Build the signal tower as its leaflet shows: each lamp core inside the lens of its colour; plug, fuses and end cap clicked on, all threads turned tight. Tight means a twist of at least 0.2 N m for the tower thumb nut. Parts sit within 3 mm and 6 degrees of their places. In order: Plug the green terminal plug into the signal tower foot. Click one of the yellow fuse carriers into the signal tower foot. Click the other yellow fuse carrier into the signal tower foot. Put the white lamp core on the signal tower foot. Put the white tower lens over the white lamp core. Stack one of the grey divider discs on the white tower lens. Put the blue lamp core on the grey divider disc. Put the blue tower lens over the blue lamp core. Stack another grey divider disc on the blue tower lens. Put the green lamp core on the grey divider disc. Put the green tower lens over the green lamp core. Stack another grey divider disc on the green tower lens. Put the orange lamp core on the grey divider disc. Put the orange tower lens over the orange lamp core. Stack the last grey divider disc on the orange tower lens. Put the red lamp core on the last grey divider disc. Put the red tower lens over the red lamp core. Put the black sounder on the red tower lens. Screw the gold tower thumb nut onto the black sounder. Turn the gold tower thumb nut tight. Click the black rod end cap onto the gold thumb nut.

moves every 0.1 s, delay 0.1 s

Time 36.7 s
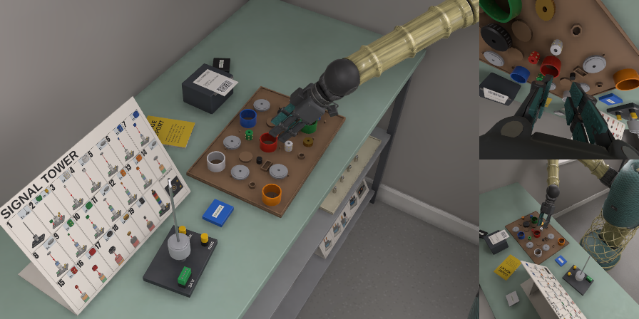C548 R530753517442580511481500402034e673667544

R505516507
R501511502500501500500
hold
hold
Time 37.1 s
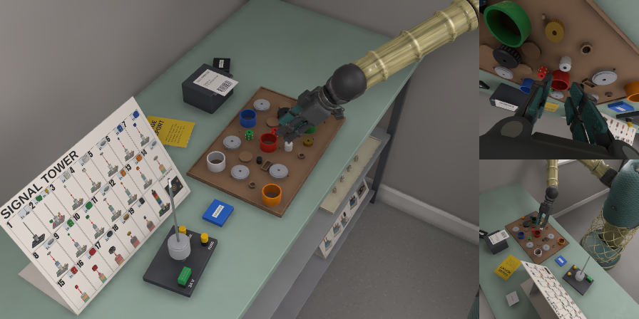C548 R533759520441580513478500403034e674669545

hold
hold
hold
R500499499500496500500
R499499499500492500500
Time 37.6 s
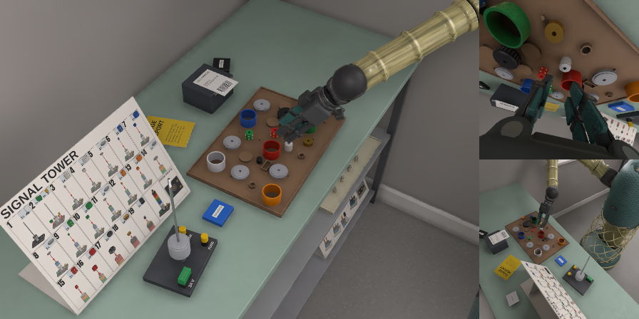C548 R533758520441580513478500402034e674669545

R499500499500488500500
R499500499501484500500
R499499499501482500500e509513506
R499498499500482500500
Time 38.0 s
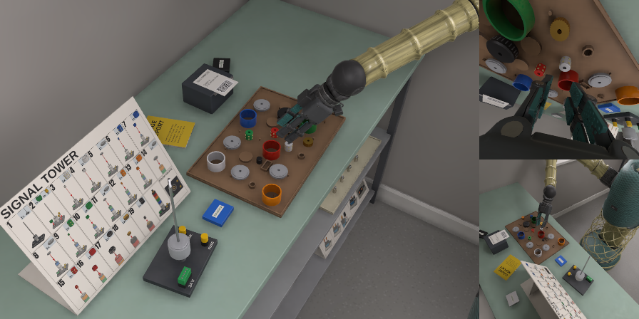C548 R532758520440580501499501400034e677673547

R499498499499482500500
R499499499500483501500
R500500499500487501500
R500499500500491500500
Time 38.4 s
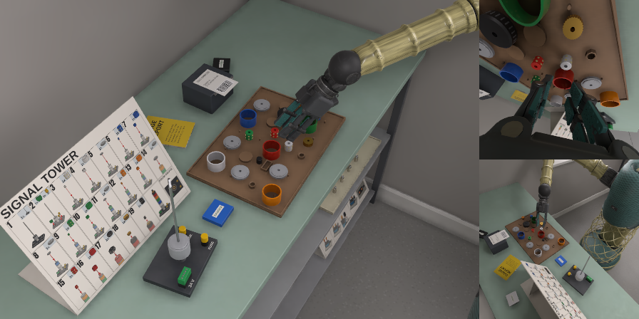C548 R532758519441580486524500403034e680680550

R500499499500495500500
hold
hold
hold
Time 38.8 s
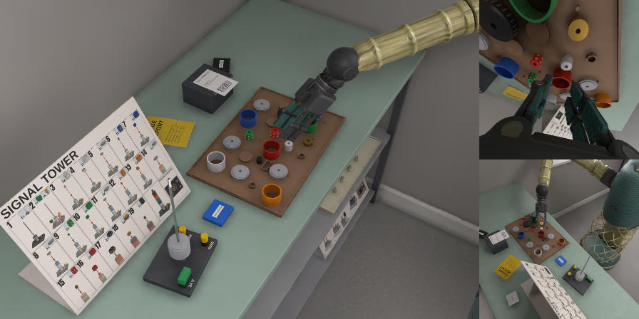C548 R532758519442580482530500405034e680681550

R499507499
R499514499
R499519499
R500520499e496509503
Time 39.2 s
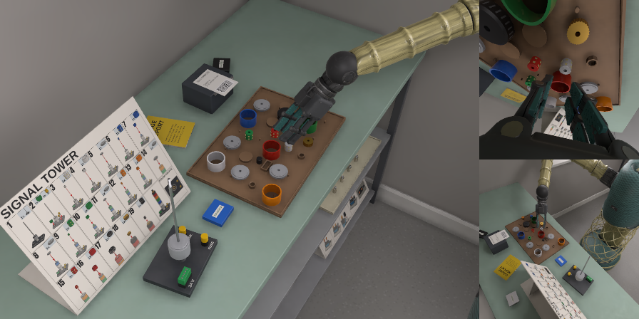C548 R532763519442580482530500405034e678682551

R500516499
R500510500
R500505499
hold
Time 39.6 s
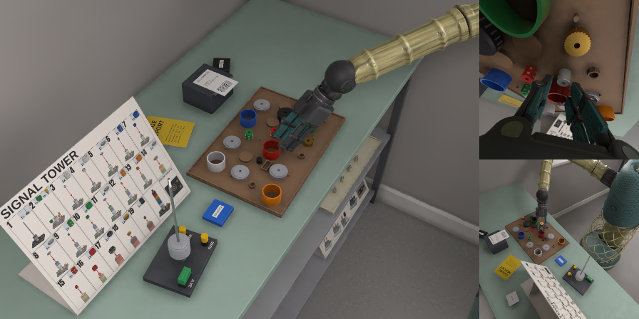C548 R532768519442580482530500405034e677685551

hold
R500500500500500500477
hold
hold
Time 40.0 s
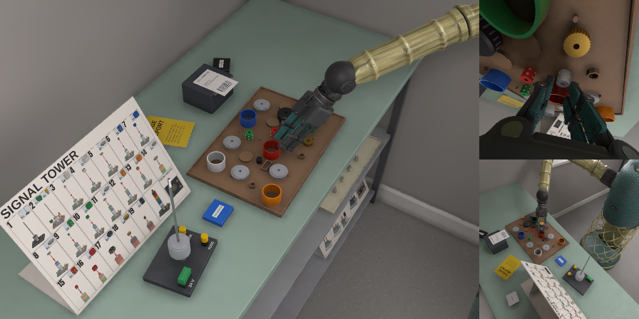C548 R532768519442580482530500405020e677685551

hold
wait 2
R500490499
R500480499
R499469498
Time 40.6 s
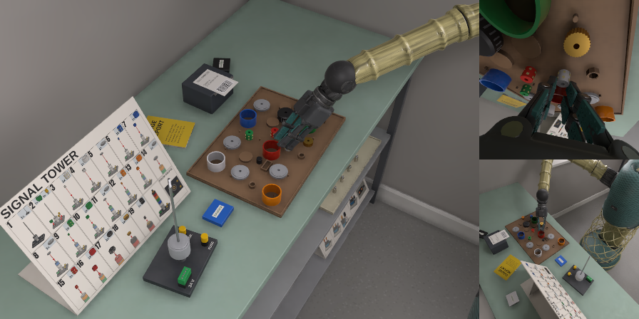C548 R532766519442580482530500405020e678683551

R496463495500501499500e501485495
R490464487500504499500e493481493
R484468478500506500500
R478471470500508500500
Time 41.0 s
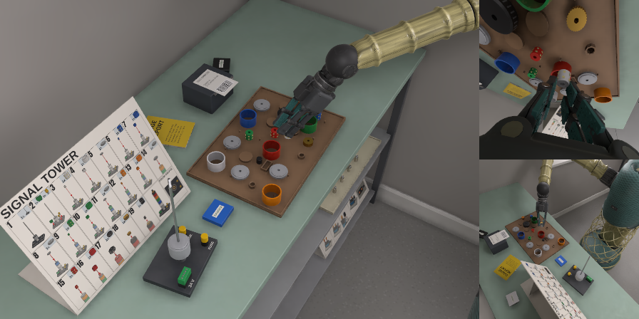C548 R529751515442580484526500403020e676675548

R474471465500509500500
R473471463501510500500e465461475
R473471463500510500500
R473471463500510500500
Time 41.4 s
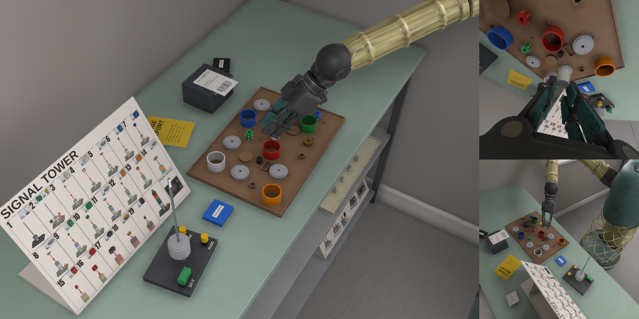C548 R518738500441580493512500401020e661658537

R473471463500510500500e466464468
R473471463500510500500e467468467
R473471464500510500500e468469464
R473471464500509500500e469470462
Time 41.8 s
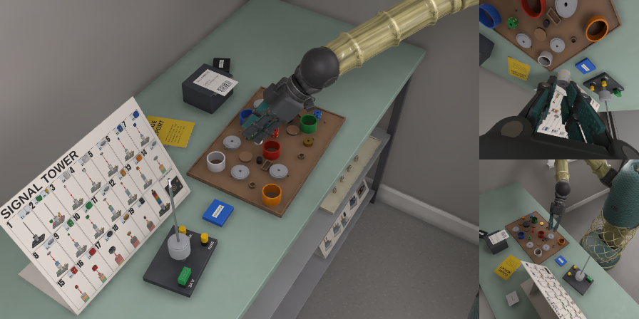C548 R506726485440580502497500400020e646643522

R473471463500509501500e469473461
R473471464500510501500e470476460
R473471464500510500500e470478458
R473471463500510500500e471481458
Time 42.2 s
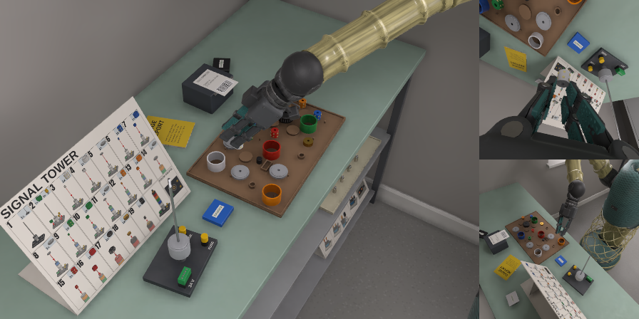C548 R494713469441580511482500402020e633632505

R473471463501510500500e472483457
R473471464500510500500e473486456
R473471464500510501500e473488456
R473472465500510501500e474491456
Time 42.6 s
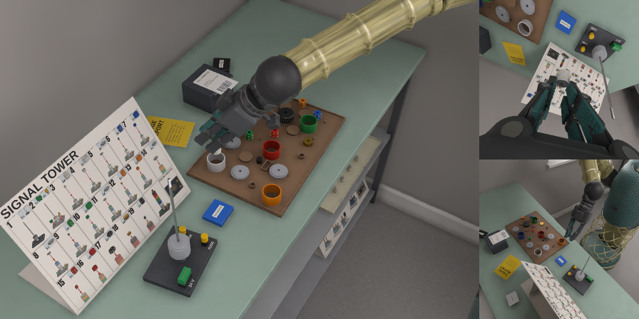C548 R482700454444580520467500406020e621626486

R473472464500509500500e474493455
R474471464501509500500e474497454
R475473466501509500500e475499456
R478481470500508501500e477502461
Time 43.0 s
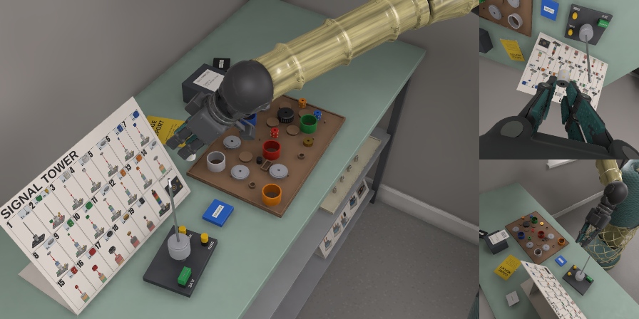C548 R470688438447580528454501411020e609625466

R481490475500507501500e480504467
R488504485500505501500e486505480
R495513493
R499511499
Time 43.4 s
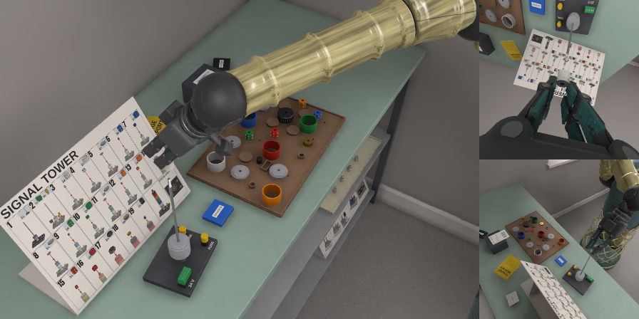C548 R463686429450580533446500416020e602627457

hold
hold
hold
R506504501
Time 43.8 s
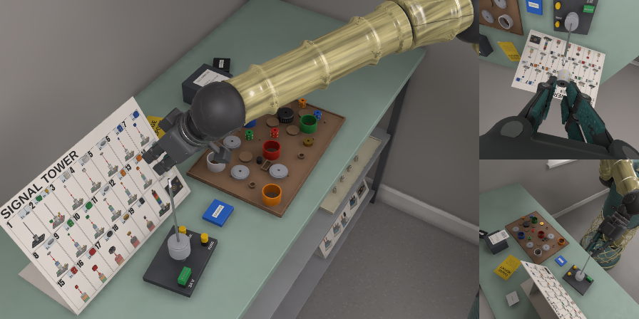C548 R463688429449580532446500416020e602627457

R512507501
R513508501501500501500
R510509501
R505511500
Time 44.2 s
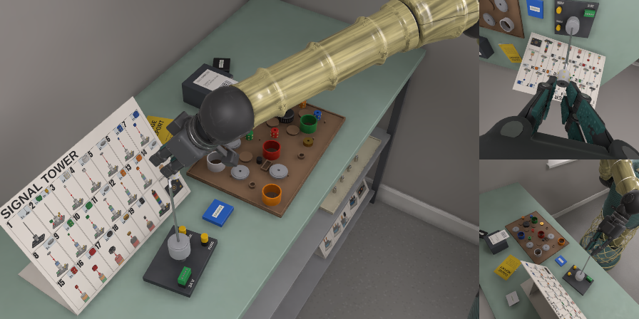C548 R468691429448579533446500416020e606624458

R501511500
R501510500
R501508499e497503504
Re498503504
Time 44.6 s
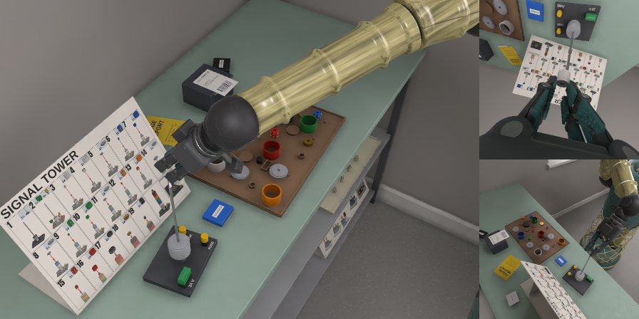C548 R468695429449579533446500416020e605625458

hold
hold
hold
R500500500
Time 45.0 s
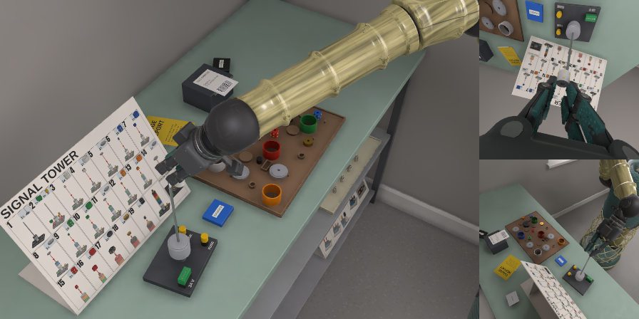C548 R468696429449579533446500416020e605625459

R499502500
R499510500
R499520500
R499532500
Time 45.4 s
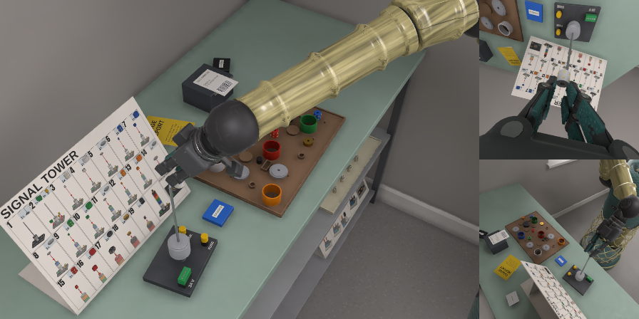C548 R468699429449579533446500416020e604626458

R499541500e490508500
R499545500e487511501
R499547501e486511498
R499547500e486512495
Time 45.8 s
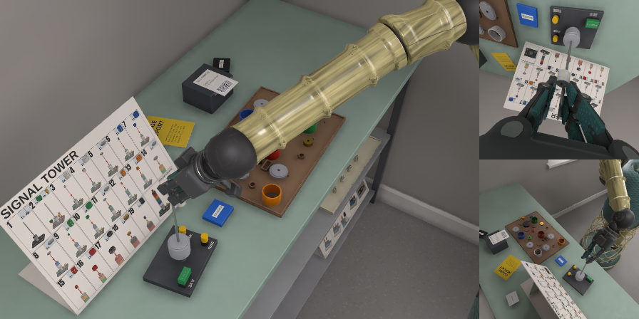C548 R467717430448579533446500416020e599630458

R499547499e485513494
R498546499e484514494
R499543500e485513494
R500534500
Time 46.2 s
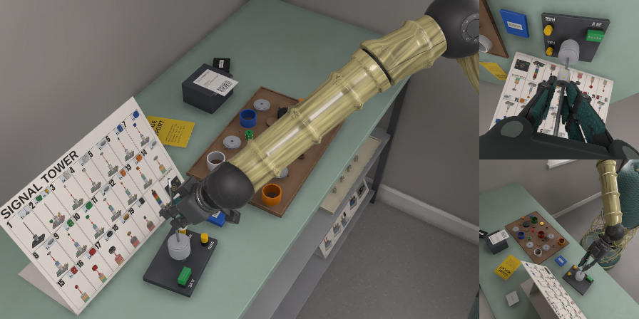C548 R467737430449579533446500416020e592636455

R500523500
R500511500
hold
hold
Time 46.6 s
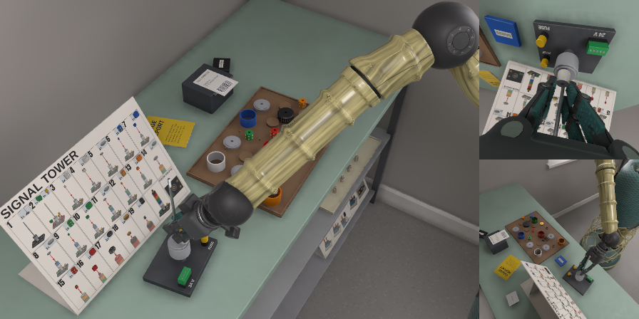C548 R467746430449579533446500416020e590638453

hold
hold
R500503500
R500506500
R500507500
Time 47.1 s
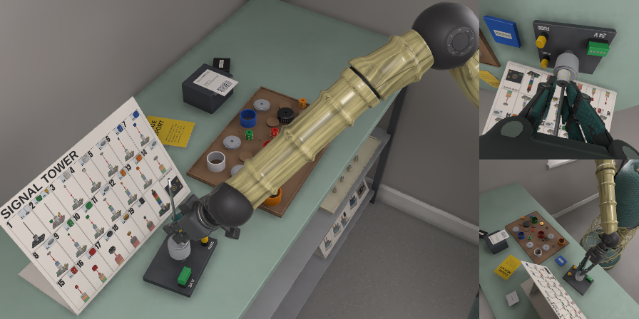C548 R467747430449579533446500416020e589638453

R500506500
R500504500
hold
hold
R501497499
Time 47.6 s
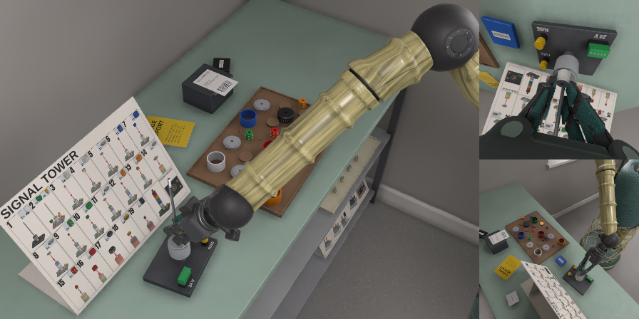C548 R467748430448579533446500416020e589638453

R502489498
R502474498e509492507
R502462498e513489510
R500455500e515487508
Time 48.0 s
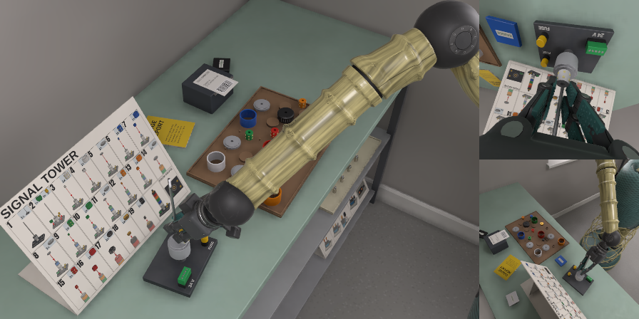C548 R467740429448579533446500416020e593635455

R500452499e515487506
R500451498e515487505
R500451499e514488504
R500451499e513490503
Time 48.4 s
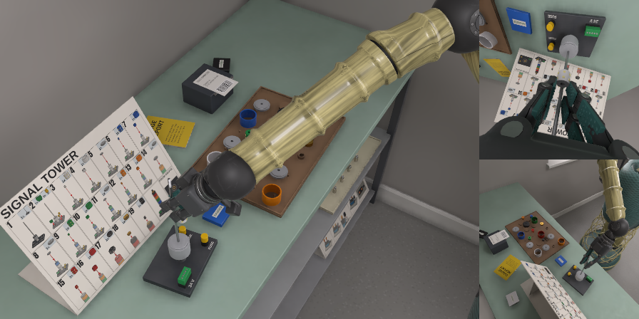C548 R467719428449579533446500416020e599629457

R500451499e513490502
R500452499e511491501
R500454499e509492500
R498462500
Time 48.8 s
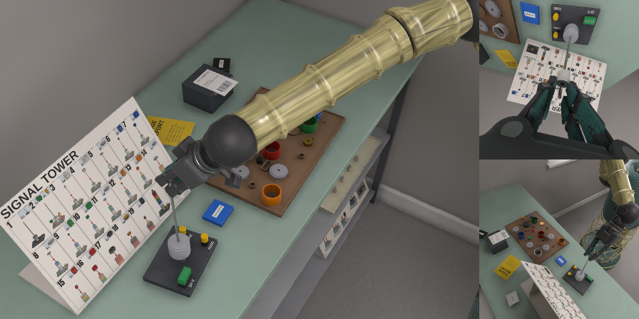C548 R468698428449579533446500416020e604625458

R496471501
R491484503
R488494506
R491499505
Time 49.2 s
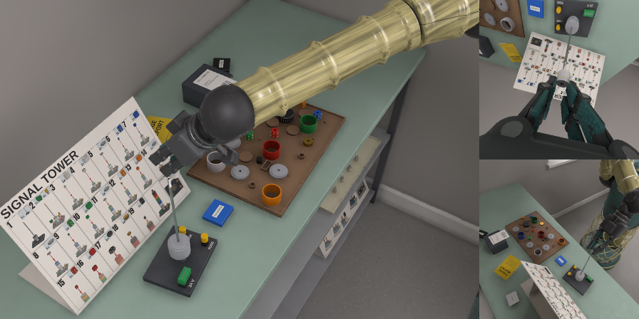C548 R465687429449579533446500416020e604625457

hold
R501499499
hold
R499502500
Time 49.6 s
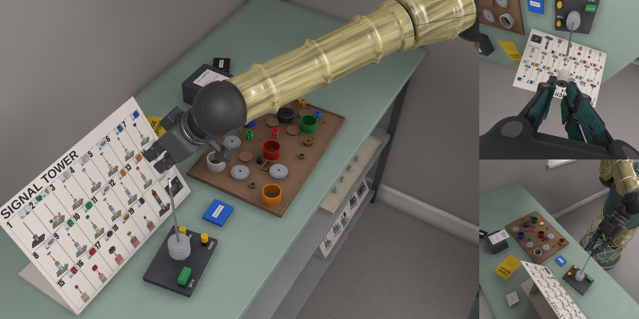C548 R464687430449579533446500416020e603626457

R499507501
R500511500e498503504
R501512500
R500511501
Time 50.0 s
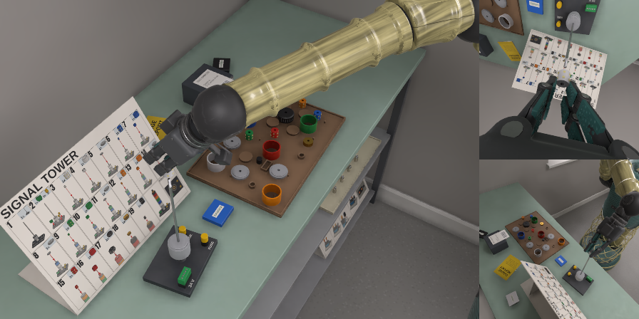C548 R463691430449579533446500416020e602627457

R500510500
R500509499
hold
R500502500
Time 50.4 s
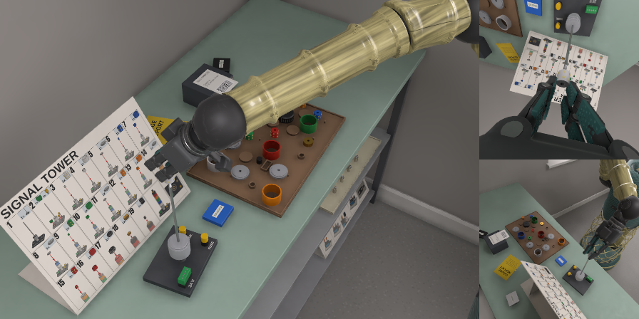C548 R463695430449579533446500416020e602627457

hold
hold
R500509500
R501520500
R500533500e493507502
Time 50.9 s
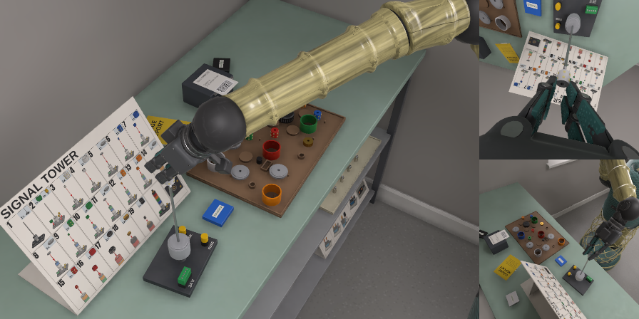C548 R463698430449579533446500416020e601628457

R500541499e490510503
R500546500e489510500
R500546500e489510498
R500546499e488511497
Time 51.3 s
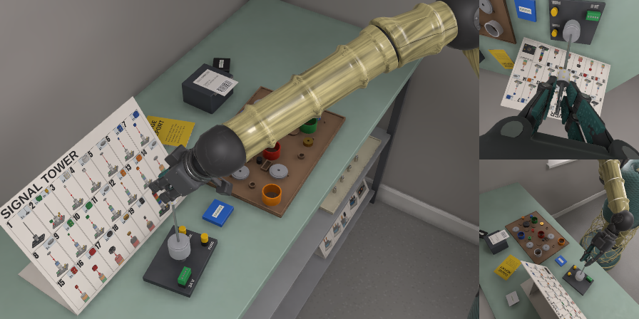C548 R463716430449579533446500416020e596632457

R501546500e487511496
R501546500e487512495
R500543500e487513495
R500534499499500500500
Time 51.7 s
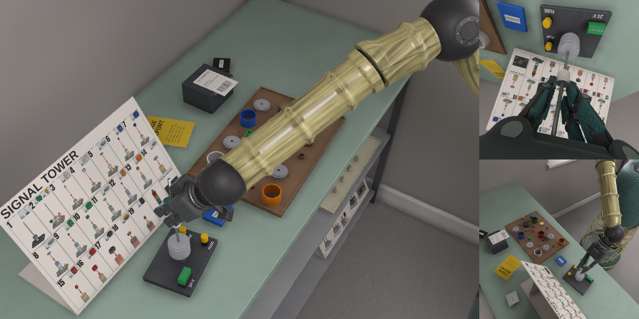C548 R463736430449579533446500416020e590638455

R501523500
R501511500
hold
hold
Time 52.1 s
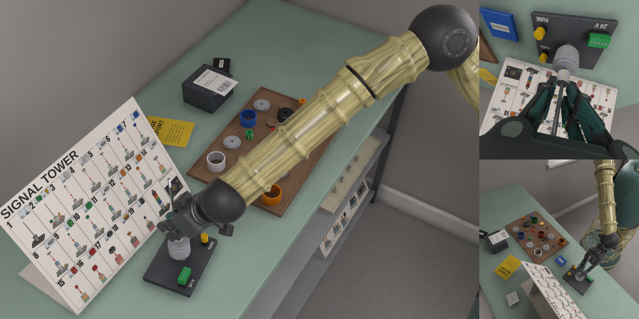C548 R463745430449579533446500416020e588639454

hold
hold
R500503499
R500506499
R500507500
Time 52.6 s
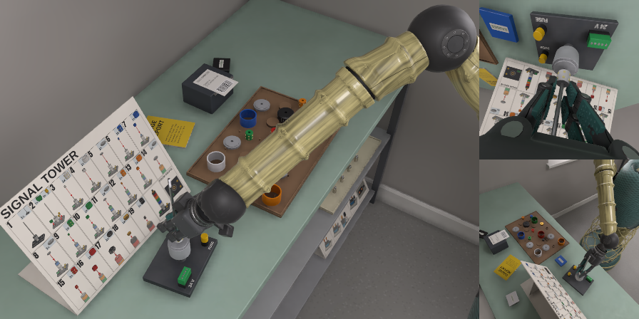C548 R463746430449579533446500416020e588640453

R500506500
hold
hold
R500500499500500500513
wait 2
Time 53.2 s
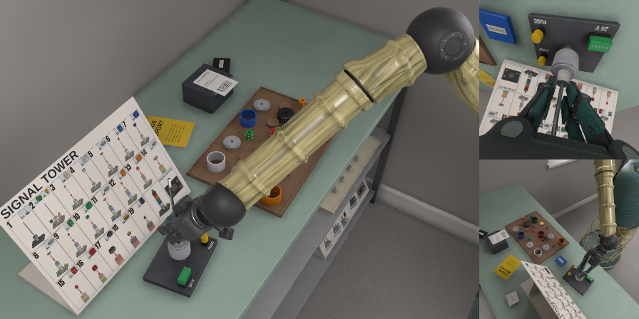C548 R463748430449579533446500416020e587640453

hold
hold
hold
hold
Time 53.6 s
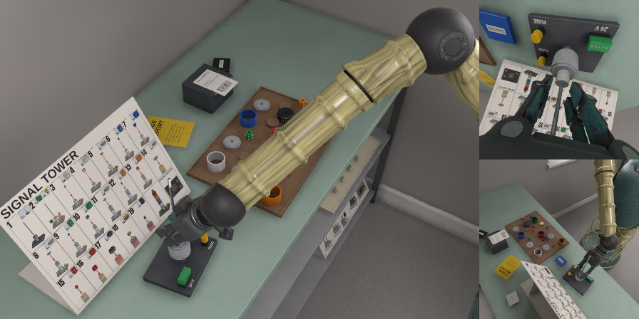C548 R463748430449579533446500416033e587640453

hold
R508496495
R516491490e510488498
R524485485e515482496
R528484484500500500503e518479495
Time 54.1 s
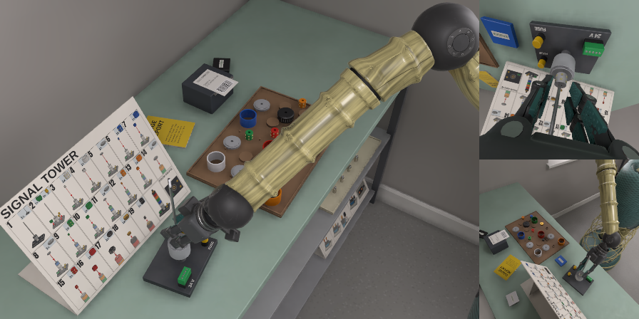C548 R469744426448579533446499416033e591635452

R530488489500498500503e520480500
R530493498500495500500
R526499512500493499500
R521502524500491499505e519492529
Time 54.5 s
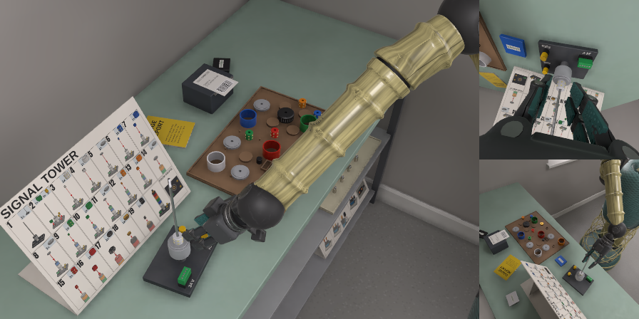C548 R482741425446579530452500413036e601627454

R511505535500490499500e516500539
R502506543500490499503e513506544
R498507548500489500500e512510548
R498507551499489500504e514513550
